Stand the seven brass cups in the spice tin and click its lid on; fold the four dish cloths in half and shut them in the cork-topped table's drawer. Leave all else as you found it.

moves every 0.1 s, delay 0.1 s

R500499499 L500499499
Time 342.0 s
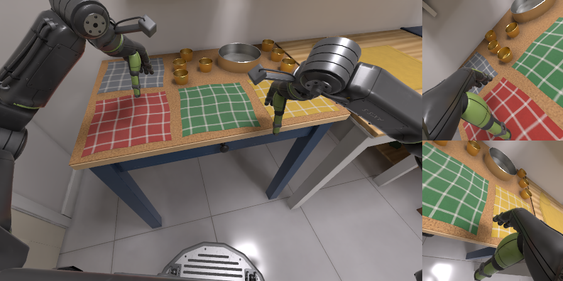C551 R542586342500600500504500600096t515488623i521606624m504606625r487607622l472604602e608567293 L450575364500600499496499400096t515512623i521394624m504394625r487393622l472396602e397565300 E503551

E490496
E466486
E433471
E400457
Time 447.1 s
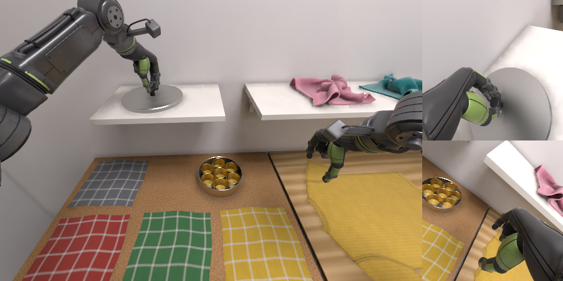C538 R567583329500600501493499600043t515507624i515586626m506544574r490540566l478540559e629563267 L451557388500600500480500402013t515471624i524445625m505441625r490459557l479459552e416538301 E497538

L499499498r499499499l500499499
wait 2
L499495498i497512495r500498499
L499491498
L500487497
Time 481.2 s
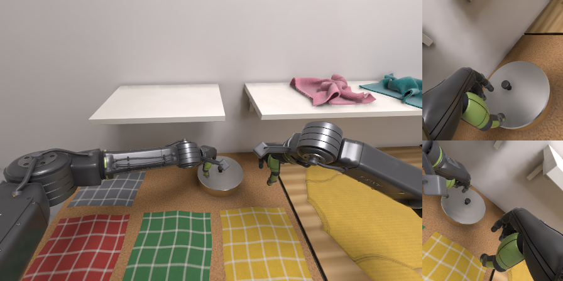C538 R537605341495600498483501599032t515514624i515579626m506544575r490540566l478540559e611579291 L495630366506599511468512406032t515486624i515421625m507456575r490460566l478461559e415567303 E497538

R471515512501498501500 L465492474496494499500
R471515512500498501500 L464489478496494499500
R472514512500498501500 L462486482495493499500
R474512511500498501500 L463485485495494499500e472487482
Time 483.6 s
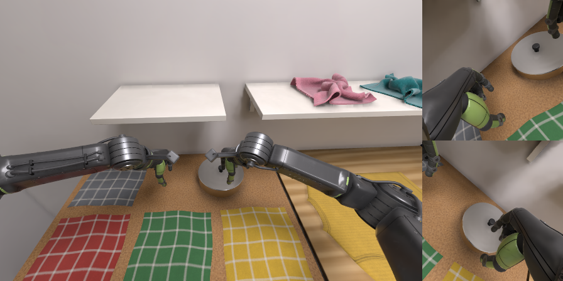C539 R512619352491600497477501597032t515514624i515579626m506544575r490540566l478540559e590587301 L462619349508600499489500401032t515486624i515421625m507456575r490460566l478461559e387559284 E497538

B485535500
L496499498 B481543499
B478550499
B476555499
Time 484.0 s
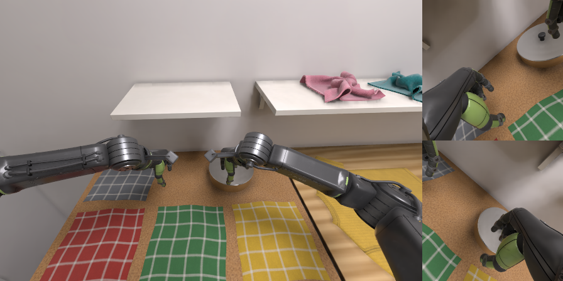C538 R512618352492600498477500597032t515514624i515579626m506544575r490540566l478540559e589587300 L462618349508600499489500401032t515486624i515421625m507456575r490460566l478461559e386559284 E497538

R500499499 B474558500
B473561500
B472564499
B472564499
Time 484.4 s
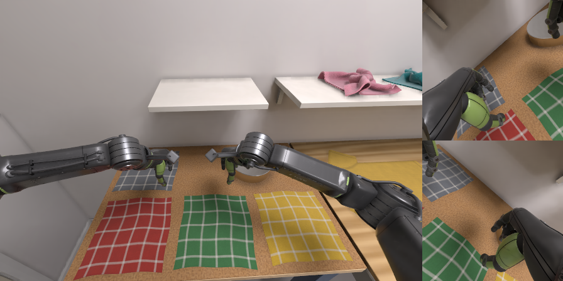C538 R513618352492600498477500597032t515514624i515579626m506544575r490540566l478540559e592587302 L462618349508600499489500401032t515486624i515421625m507456575r490460566l478461559e389559286 E497538

B472563499
B473560500
B475556500
B477551500
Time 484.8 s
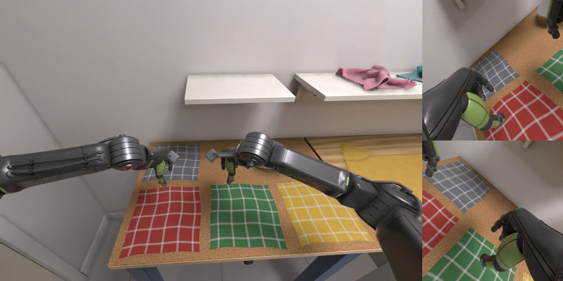C538 R513618352492600498477500597032t515514624i515579626m506544575r490540566l478540559e593587302 L462619350509600499489500401032t515486624i515421625m507456575r490460566l478461559e390560286 E497538

B480545499
B483538499
B487530500
B490521500
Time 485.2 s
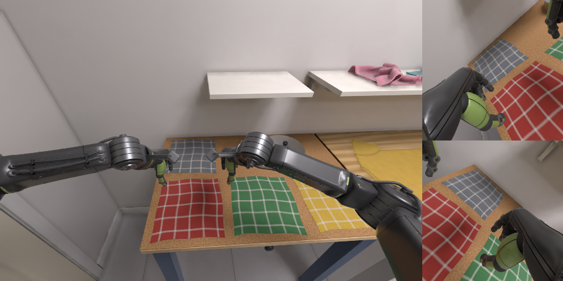C538 R514618353492600498477500597032t515514624i515579626m506544575r490540566l478540559e594587303 L463619350509600499489500401032t515486624i515421625m507456575r490460566l478461559e391560287 E497538

B494512500
hold
hold
hold
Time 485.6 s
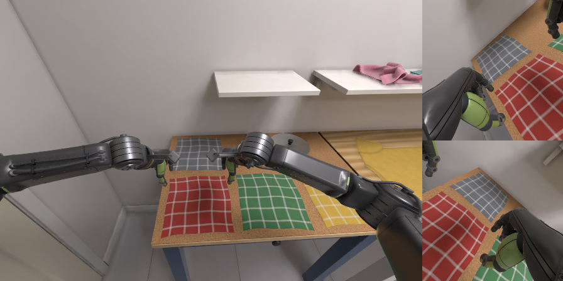C538 R514618353492600498477500597032t515514624i515579626m506544575r490540566l478540559e594587302 L463619350509600499489500401032t515486624i515421625m507456575r490460566l478461559e391560287 E497538

hold
hold
hold
hold
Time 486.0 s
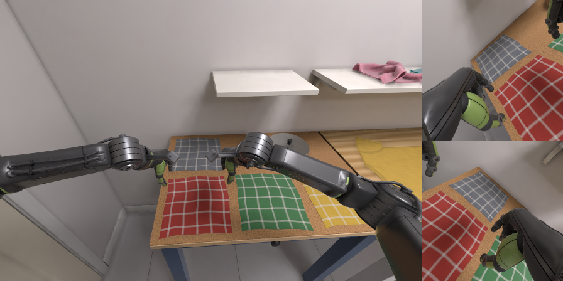C538 R513618352492600498477500597032t515514624i515579626m506544575r490540566l478540559e593587302 L462619349508600499489500401032t515486624i515421625m507456575r490460566l478461559e390559286 E497538

hold
hold
R501500499 L501500499
R500505499e499506500 L500505499e501506501
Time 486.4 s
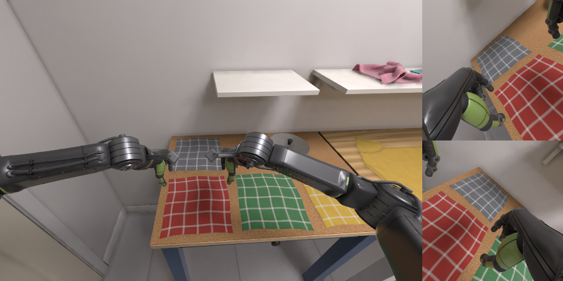C538 R513618352492600498477500597032t515514624i515579626m506544575r490540566l478540559e593587302 L462619350508600499489500401032t515486624i515421625m507456575r490460566l478461559e390560286 E497538

R500513499e499514500 L500513499e501514501
R500520498e500520500 L500520499e501521501
R501525499e500523499 L500525499e501524501
R501523499e500522500 L501523499e501523501
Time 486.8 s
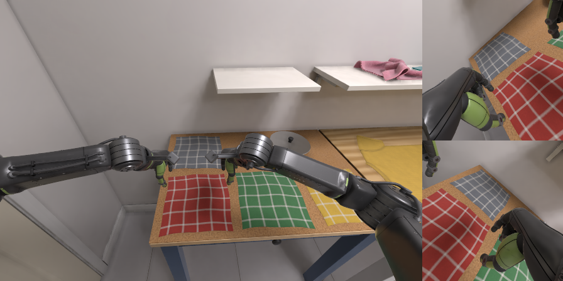C538 R513620352492600498477500597032t515514624i515579626m506544575r490540566l478540559e593589302 L462620350508600499489500401032t515486624i515421625m507456575r490460566l478461559e390562286 E497538

R500521499e499521500 L501520499e501522501
R500517499e499520501 L500517499e500519500
R500518499e499520501 L500518499e500520500
R500519499e500521501 L500520499e500522500
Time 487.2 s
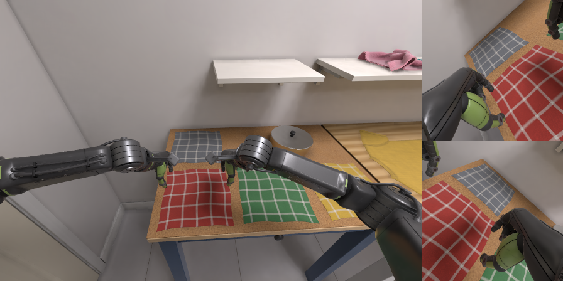C538 R513620352492600497477501597032t515514624i515579626m506544575r490540566l478540559e593588302 L462620350508600499489500401032t515486624i515421625m507456575r490460566l478461559e390560286 E497538

R501520499e499522500 L501519499e500522500
R501516499e499520501 L500515499e500519500
R500509499e499513502 L500509499e500512500
hold
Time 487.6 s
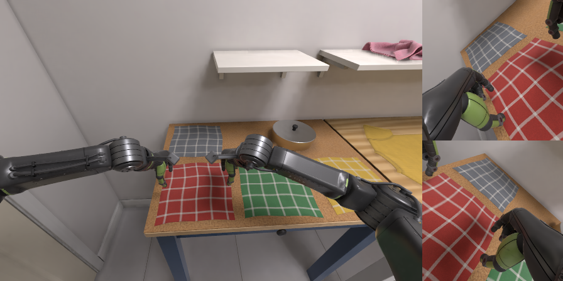C538 R513619352492600498477501597032t515514624i515579626m506544575r490540566l478540559e593587302 L462619350509600499489500401032t515486624i515421625m507456575r490460566l478461559e390560286 E497538

hold
hold
hold
hold
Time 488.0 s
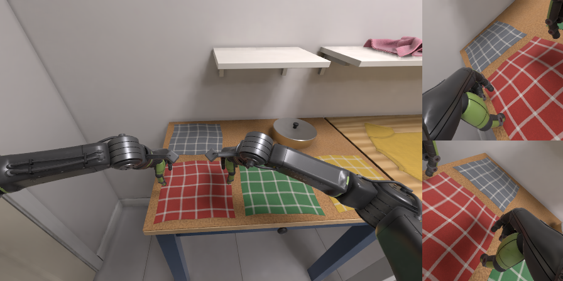C538 R513618352492600498477500597032t515514624i515579626m506544575r490540566l478540559e593587302 L462618350508600499489500401032t515486624i515421625m507456575r490460566l478461559e390559286 E497538

E503507
E511523
E520539
E521542
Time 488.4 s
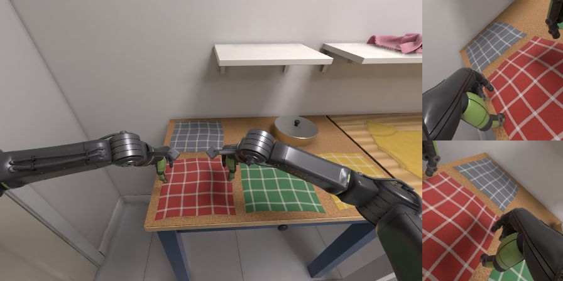C540 R514618352492600498478500598032t515514624i515579626m506544575r490540566l478540559e594586301 L464618350508600499488500401032t515486624i515421625m507456575r490460566l478461559e390559288 E498540

hold
hold
hold
hold
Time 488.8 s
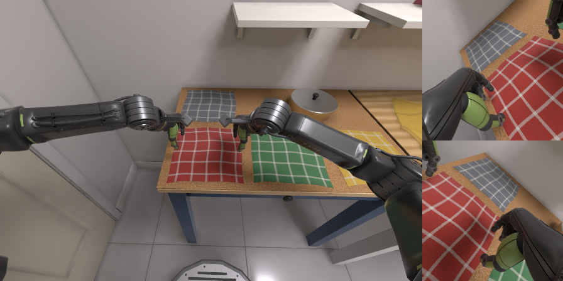C548 R523615352492600498485500599032t515514624i515579626m506544575r490540566l478540559e598583296 L472615354508600499481500402032t515486624i515421625m507456575r490460566l478461559e395556297 E502548

hold
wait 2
R500504499 L500504499
R499509499 L500509498
R499513499500499500500 L500513498
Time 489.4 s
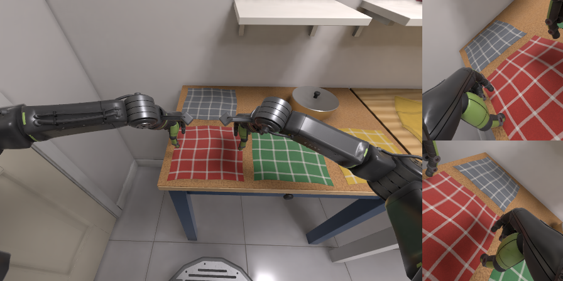C548 R523617352492600498485500599032t515514624i515579626m506544575r490540566l478540559e598584295 L472617354508600499481500402032t515486624i515421625m507456575r490460566l478461559e395557297 E502548

R498514500501499500500 L500513498500499500500
R499513500 L500512498
R499510499 L500510498
R500508498 L500509499
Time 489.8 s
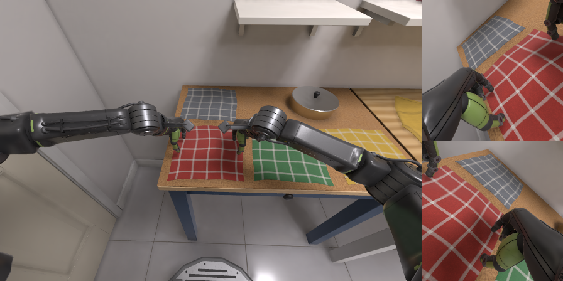C548 R522622353492600499484500599032t515514624i515579626m506544575r490540566l478540559e598586295 L472622353508600498481500402032t515486624i515421625m507456575r490460566l478461559e395559297 E502548

R500508498 L500508499
R500508499 L500507499
R500506500 L501506499
R500503499 L501503499
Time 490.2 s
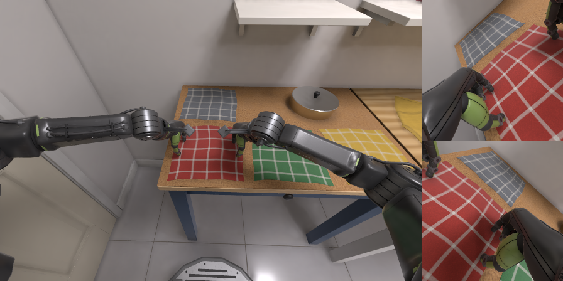C548 R522626353491600499484500599032t515514624i515579626m506544575r490540566l478540559e598588294 L472626353508600498481500402032t515486624i515421625m507456575r490460566l478461559e396562297 E502548

hold
R501500499 L500499499
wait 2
L500500500
R500500499 L500501500
